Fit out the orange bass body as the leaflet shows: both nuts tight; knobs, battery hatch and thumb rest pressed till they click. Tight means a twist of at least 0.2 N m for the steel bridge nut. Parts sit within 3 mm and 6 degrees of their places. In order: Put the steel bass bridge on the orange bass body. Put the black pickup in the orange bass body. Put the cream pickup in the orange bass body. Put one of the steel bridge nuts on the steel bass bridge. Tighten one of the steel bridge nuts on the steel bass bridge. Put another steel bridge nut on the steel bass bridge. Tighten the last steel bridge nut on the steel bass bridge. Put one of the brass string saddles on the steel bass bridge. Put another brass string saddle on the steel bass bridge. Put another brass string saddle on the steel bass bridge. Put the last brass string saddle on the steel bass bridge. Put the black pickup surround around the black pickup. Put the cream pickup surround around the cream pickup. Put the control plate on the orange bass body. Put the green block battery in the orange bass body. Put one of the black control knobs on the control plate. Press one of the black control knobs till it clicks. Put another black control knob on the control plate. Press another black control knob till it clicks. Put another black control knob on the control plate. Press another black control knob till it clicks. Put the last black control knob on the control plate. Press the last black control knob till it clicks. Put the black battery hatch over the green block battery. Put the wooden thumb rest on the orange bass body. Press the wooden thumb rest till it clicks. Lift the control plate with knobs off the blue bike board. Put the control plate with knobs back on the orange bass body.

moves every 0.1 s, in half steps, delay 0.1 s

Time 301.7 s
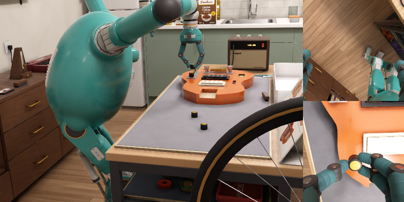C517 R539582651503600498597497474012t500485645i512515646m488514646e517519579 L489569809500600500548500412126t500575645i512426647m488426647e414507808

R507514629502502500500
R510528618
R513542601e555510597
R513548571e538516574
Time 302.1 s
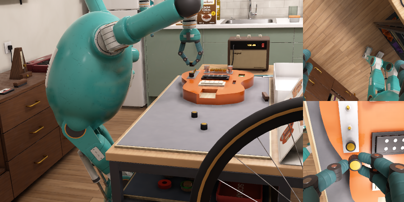C517 R541588676503600499596497473012t500485645i512515646m488514646e533520602 L489569809500600500548500412126t500575645i512426647m488426647e414507808

R509540543e521512543
R506524519e511510522
hold
hold
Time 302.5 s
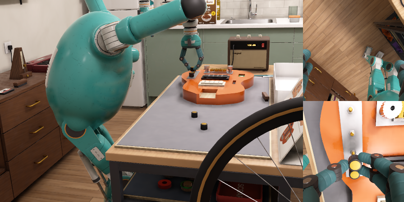C517 R542593682503600499596497473012t500485645i512515646m488514646e536521609 L489569809500600500548500412126t500575645i512426647m488426647e414507808

hold
R500500500500502500500
R498504502500510500500
R499506506500518500500
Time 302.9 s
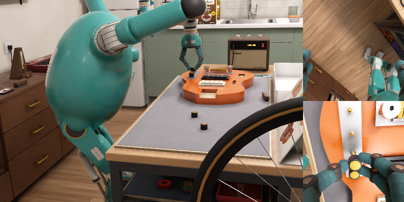C517 R542594682503600499595497470012t500485645i512515646m488514646e536522609 L489569809500600500548500412126t500575645i512426647m488426647e414507808

R500506508498522500500
R499506506498506500500
R499504504500480500500
R500504500500466500500
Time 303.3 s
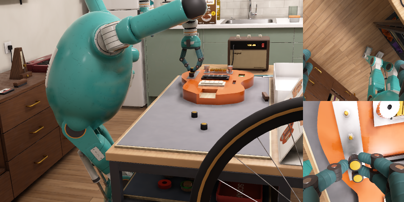C517 R542595684503600498595497468012t500485645i512515646m488514646e537522611 L489569809500600500548500412126t500575645i512426647m488426647e414507808

R500504498500462500500
R500504498500462500500
R500504500500462500500
R500506500500480500500
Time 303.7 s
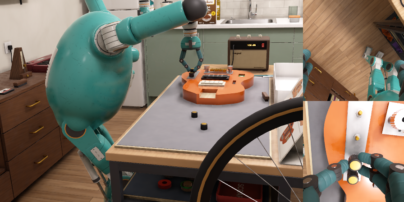C517 R542596683503600499600497496012t500485645i512515646m488514646e537524610 L489569809500600500548500412126t500575645i512426647m488426647e414507808

R500510500500506500500
R500512500500520500500
R500508500500516500500
hold
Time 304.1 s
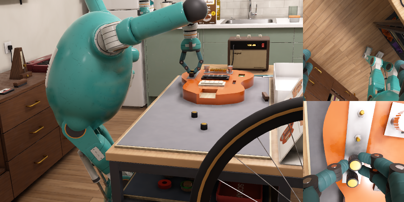C517 R542598683503600499599497489012t500485645i512515646m488514646e538525610 L489569809500600500548500412126t500575645i512426647m488426647e414507808

hold
Rt500507498i500495499m500495499
Rt500502500i500499500m500499500
Rt500499500i500501500m500501500
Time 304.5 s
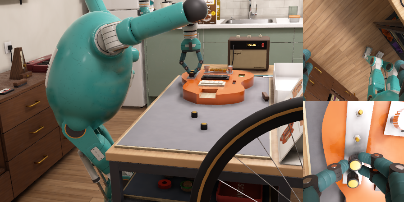C517 R542598683503600499599496488013t500485645i512516647m488515647e538525610 L489569809500600500548500412126t500575645i512426647m488426647e414507808

Rt500498500i500502500m500502500
Rt500496499i500503499m500503499
Rt500494500i500505500m500506500
Rt500494500i500506500m500506500
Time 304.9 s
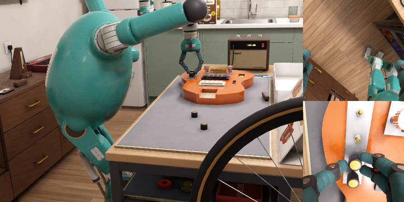C517 R542598683503600499599496488020t500481645i512519646m488518646e538525610 L489569809500600500548500412126t500575645i512426647m488426647e414507808

Ri500504500
hold
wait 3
R500498500
hold
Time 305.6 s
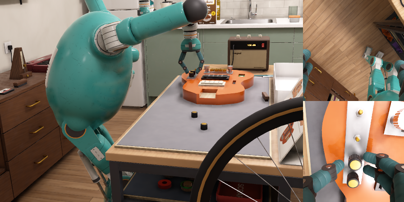C517 R542598683503600499599496488028t500477645i512523646m488522647e538525610 L489569809500600500548500412126t500575645i512426647m488426647e414507808

R500494500
R500486500e496486499
R504478501
R514478499
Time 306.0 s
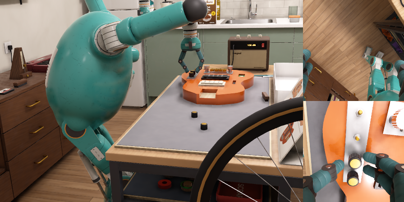C517 R542595683504600499599496488029t500477645i512523646m488522647e537523610 L489569809500600500548500412126t500575645i512426647m488426647e414507808

R524486497502500498500
R530496496
R528502496
R516510499
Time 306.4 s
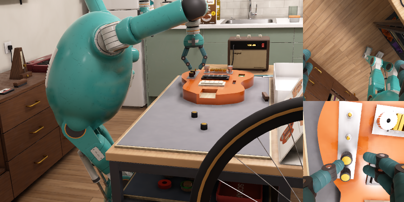C517 R547593683504600500599496488029t500477645i512523646m488522647e537523609 L489569809500600500548500412126t500575645i512426647m488426647e414507808

R504516501
R500528500
R500538500
R502536500t500497502
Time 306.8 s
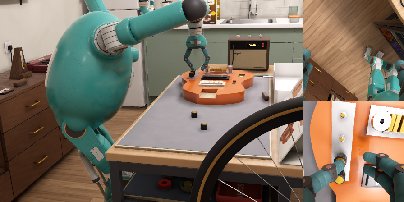C517 R548595683504600500599496488026t500479643i512523646m488522647e537524609 L488569809500600500548500412126t500575645i512426647m488426647e414507808

hold
Rt500494504
Rt500493505
R506528499t500492505
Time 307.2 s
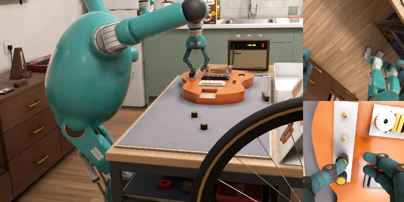C517 R547595683503600500599497488025t500480642i512523646m488522647e537525609 L488569809500600500548500412126t500575645i512426647m488426647e414507808

R504512497t500492506
R501496496t500491506
R498478492t500491505
R493464475t500489502i500502500m500503500
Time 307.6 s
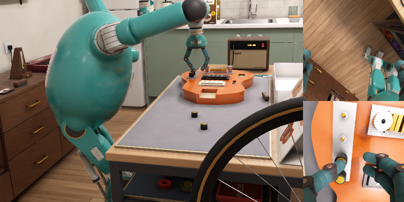C517 R548594683503600500599497488030t500475647i512523646m488522647e537524608 L489569809500600499548500412126t500575645i512426647m488426647e414507808

R488464435499502496500t500498499e466474434
R485478397500504498500t500502497e449482402
R482492377500504500500t500504497m500501500
R482500373500506500500t500503498
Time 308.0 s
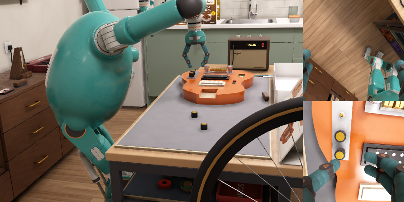C517 R545587667505600500599495486036t500472647i512524646m488525647e527521590 L489569809500600499548499412126t500575645i512426647m488426647e414507808

R482504373500508500500
R482510373498508500500
R482512373498508502500
R484514373498508502500
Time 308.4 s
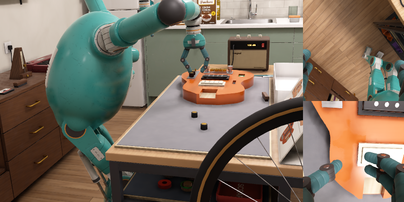C517 R541589639505600500598495481034t500474645i512525646m488525647e507524568 L489569809500600499548499412126t500575645i512426647m488426647e414507808

R482514375498508500500
R482516375500508500500
R482520375500506500500
R484522375498506500500e394514471
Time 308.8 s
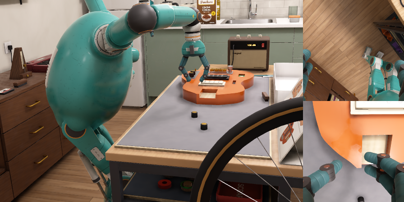C517 R538592612505600500597495475034t500474645i512525646m488525647e481527556 L489569809500600499548499412126t500575645i512426647m488426647e414507808

R484524375498506500500e404514481
R485526379500506500500e414512489
R484530383e428506497
R487532399498502500500e449504500
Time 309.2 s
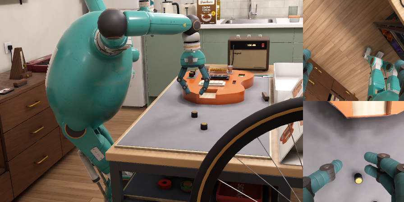C517 R534597585505600500596496471034t500474645i512525646m488525647e462530553 L489569809500600499548499412126t500575645i512426647m488426647e414507808

R492532430e471502500
R496528460
R499514484
hold
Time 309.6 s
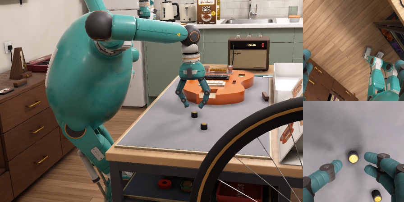C517 R532603572504600499596495471034t500474645i512525646m488525647e458530553 L489569809500600500548500412126t500575645i512426647m488426647e414507808

hold
hold
hold
R502514502500500502500t500502500i500499500m500498500
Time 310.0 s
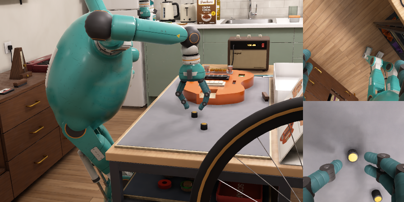C517 R532603572505600499596495471034t500474645i512525646m488525647e458530553 L489569809500600500548500412126t500575645i512426647m488426647e414507808

R505528503501500504500
R502532502t500505499i500496500m500495499
R500526500t500501500i500499500m500499500
R498514500t500505499i500497499m500496499
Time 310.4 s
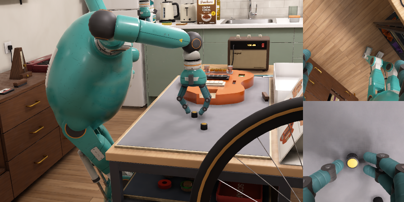C517 R533609572503600499596497471028t500477645i512522646m488522646e461529553 L489569809500600500548500412126t500575645i512426647m488426647e414507808

Rt500499500i500501500m500501500
R500502500t500503499i500497499m500497499
Rt500502501i500498501m500498501
Rt500503501i500497501m500496501
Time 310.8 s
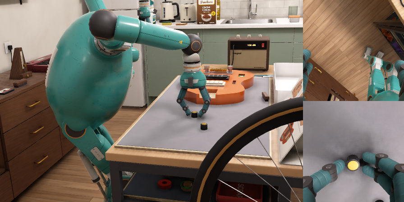C517 R533610572503600499596497471024t500479645i512521646m488520646e462529553 L489569809500600500548500412126t500575645i512426647m488426647e414507808

Rt500503501i500497501m500496501
Rt500505500i500495500m500495500
Rt500505500i500495500m500494500
Rt500505500i500495500m500494500
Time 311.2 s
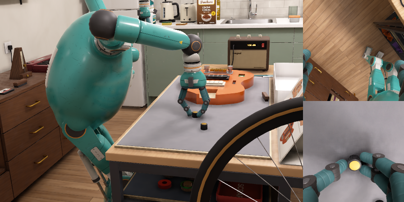C517 R533610572503600499596497471015t500483646i512517647m488516647e462529553 L489569809500600500548500412126t500575645i512426647m488426647e414507808

Rt500500499i500495500m500499500
Rt500504498i500498499m500497498
Rt500508497i500496498m500494497
Rt500511496i500495497m500493497
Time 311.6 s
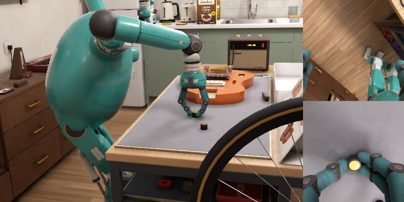C517 R533610572503600499596497471013t500484645i512515647m488514647e462529553 L489569809500600500548500412126t500575645i512426647m488426647e414507808

Ri500494498
Ri500493498
Rm500493498
Ri500492497
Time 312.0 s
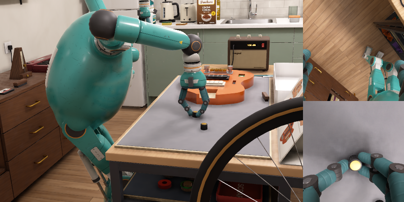C517 R533610572503600499596497471012t500485645i512515647m488514647e462529553 L489569809500600500548500412126t500575645i512426647m488426647e414507808

hold
R500496502
R500480510
R501462524
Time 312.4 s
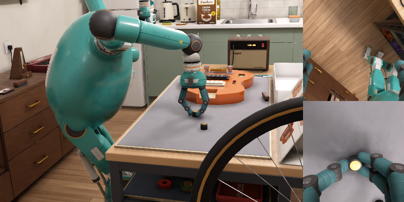C517 R533608573503600499596497471012t500485645i512515646m488514647e461529553 L489569809500600500548500412126t500575645i512426647m488426647e414507808

R503448553
R505442581e524504499
R507444603500500498500
R509448612502498498500t500509496m500492497
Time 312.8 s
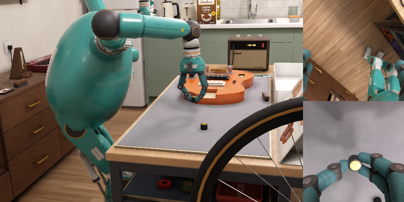C517 R534596589504600499596496471012t500485645i512515646m488514647e466529553 L489569809500600500548500412126t500575645i512426647m488426647e414507808

R508456617
R506462617502500500500
R507466621504500497500t500509497
R509470621
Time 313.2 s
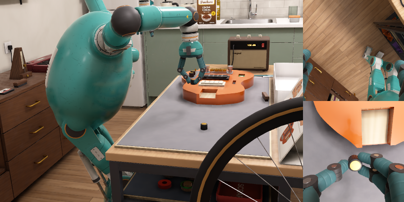C517 R535588614505600500596495472012t500485645i512515646m488514647e484527557 L489569809500600500548500412126t500575645i512426647m488426647e414507808

R509476623504498497500
R509480623e609476561
R510484625502500498500e607472574
R512488624502500498500e604474589
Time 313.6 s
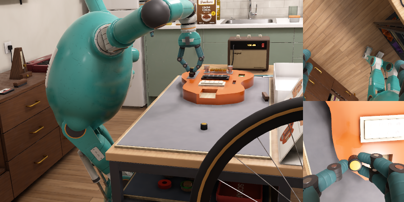C517 R537583637507600501596494473012t500485645i512515646m488513647e502524565 L489569809500600500548500412126t500575645i512426647m488426647e414507808

R512496624e598480596
R514502624504498497500e587486602
R514512624e577492606
R513518622e568500612
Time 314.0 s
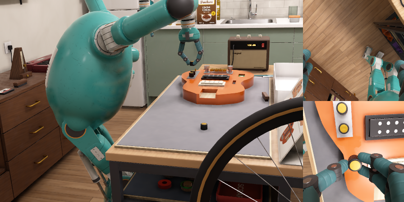C517 R540584668508600502596492473012t500485645i512515646m488513647e527519592 L489569809500600500548500412126t500575645i512426647m488426647e414507808

R516530613e557508609
R517540599e545516599
R513540571e531518569
R509536541e517516543
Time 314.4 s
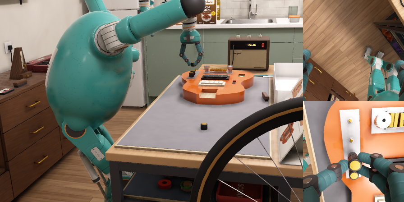C517 R543591689508600502596492473012t500485645i512515646m488513647e537521613 L489569809500600500548500412126t500575645i512426647m488426647e414507808

R506520517
hold
R500500500
hold
R500500500500502500500
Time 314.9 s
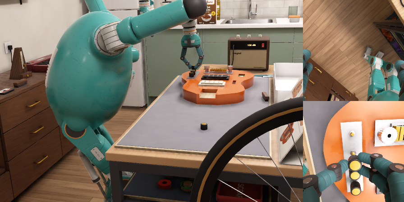C517 R544594691509600502596492473012t500485645i512515646m488513647e538522615 L489569809500600500548500412126t500575645i512426647m488426647e414507808

R501502504500510502500
R502504508500518502500
R502506510500520502500
R502506508500506502500
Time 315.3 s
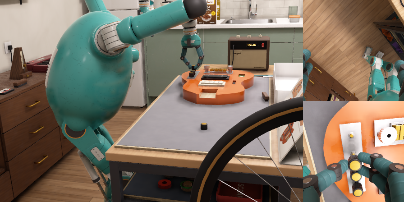C517 R544594692508600502593493465012t500485645i512515646m488513647e539523617 L489569809500600500548500412126t500575645i512426647m488426647e414507808

R500506502500484500500
R500504500500468500500
R500504498500462500500
R500504498500462500500
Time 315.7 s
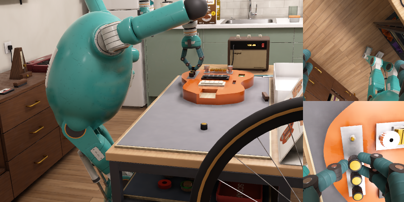C517 R544595693507600503597494477012t500485645i512515646m488513647e539524617 L489569809500600500548500412126t500575645i512426647m488426647e414507808

R502504498500462500500
R502506500
R500510500500502500500
R500510502500518500500
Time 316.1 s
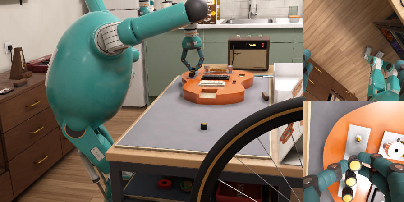C517 R544597692506600504600494497011t500485645i512515646m488513646e540526616 L489569809500600500548500412126t500575645i512426647m488426647e414507808

R500508500500518500500e498492502
R500504500e498492500
hold
hold
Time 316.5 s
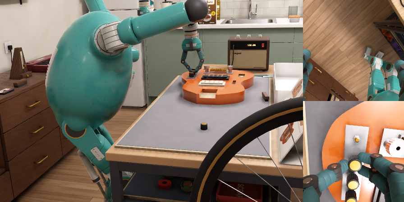C517 R544598692507600504599494488011t500485645i512515646m488513646e539525616 L489569809500600500548500412126t500575645i512426647m488426647e414507808

Rm500494498
Rt500504499i500496499m500497499
Rt500499500i500501500m500501500
Rt500498500i500502500m500502500
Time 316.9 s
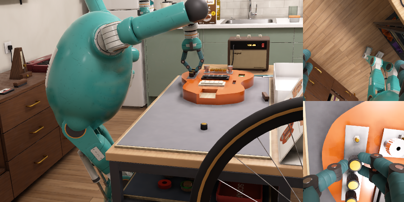C517 R544598692507600504599494488012t500485646i512515647m488513646e539525616 L489569809500600500548500412126t500575645i512426647m488426647e414507808

Rt500497500i500503500m500503500
Rt500497500i500504500m500504500
Rt500494500i500506500m500508500
Rm500506500
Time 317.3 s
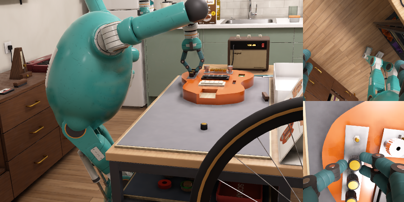C517 R544598692507600504599494488019t500481646i512519647m488517647e539525616 L489569809500600500548500412126t500575645i512426647m488426647e414507808

Ri500503500
hold
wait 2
R500498500
hold
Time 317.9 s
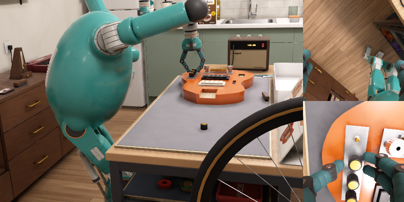C517 R544598692507600504599494488028t500477646i512522647m488522647e539525616 L489569809500600500548500412126t500575645i512426647m488426647e414507808

hold
R500490500500502500500
R500478500500506500500
R507474496498512500500
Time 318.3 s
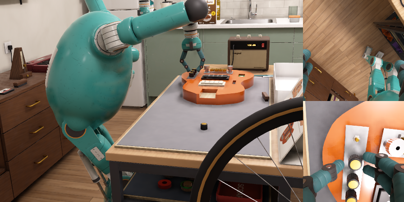C517 R544596692507600503599494487028t500477646i512522647m488522647e539524616 L489569809500600500548500412126t500575645i512426647m488426647e414507808

R519478494496518503500
R527488494495522503500
R529500494495522503500
R522508495496516501500
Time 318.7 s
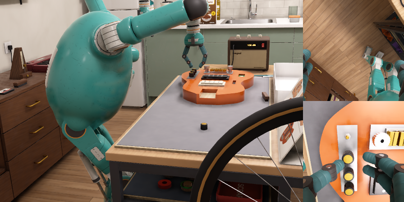C517 R549593691505600500596495474028t500477646i512522647m488522647e539523617 L489569809500600500548500412126t500575645i512426647m488426647e414507808

R510512498498508500500
R502522500
R500534500
R502538500
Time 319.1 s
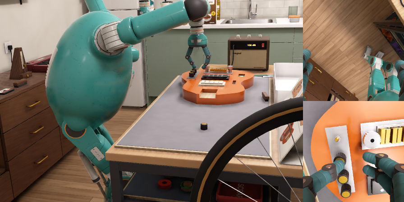C517 R550594691504600499595495468026t500478644i512522647m488522647e539524618 L489569809500600500548500412126t500575645i512426647m488426647e414507808

Rt500496502
hold
Rt500493504
Rt500493505
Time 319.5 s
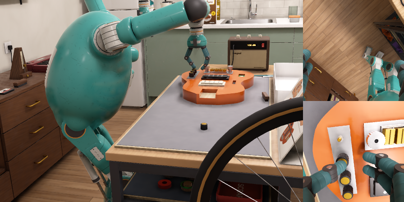C517 R550595691503600499595497469025t500480642i512522647m488522647e540525618 L488569809500600500548500412126t500575645i512426647m488426647e414507808

R505522497t500492506
R504506497t500491506
R500490492t500491505
R497472484
